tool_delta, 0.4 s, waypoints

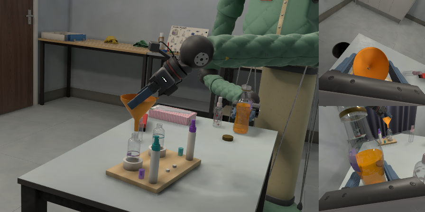R 367 377 1407, -36 14 -92, -93 0 36, 58. L -43 235 961, -71 70 8, 11 0 99, 88. Base. Camera 449, 2 25 97, 100 -9 0

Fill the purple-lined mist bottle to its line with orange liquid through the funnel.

R500500500500500500496 L495500506500500499498 B500500500
